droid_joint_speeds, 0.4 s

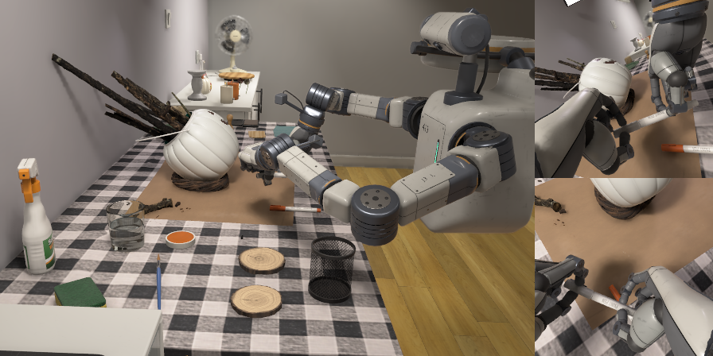R joints 85 57 -74 127 -102 96 -38, 400 -134 94, 9 57 -82, 40 -78 -49, 1, tips 18 34 107, 22 54 109, 7 45 62, -10 43 55, -22 42 51. L joints 70 26 -68 89 96 -42 -14, 471 -107 107, -2 -48 -88, -38 81 -44, 3, tips 16 -33 107, 19 -57 109, 6 -45 63, -10 -43 56, -22 -42 51. Torso joints 406. Camera 539 1021 507, -7 -94 -33, -100 6 3

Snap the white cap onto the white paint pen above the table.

[0.00, 0.00, 0.00, 0.00, 0.00, 0.00, 0.00, 1.00, 0.007, 0.045, -0.033, 0.012, -0.038, -0.040, 0.000, 0.000, 0.003, 0.000, 0.000, 0.000, 0.002, -0.002, 0.002, 0.00, 0.00, 0.00, 0.00, 0.00, 0.00, 0.00, 1.00, 0.005, -0.025, -0.020, 0.009, 0.022, -0.031, 0.000, 0.000, 0.000, 0.000, 0.000, 0.000, 0.000, 0.000, 0.000, 0.000]
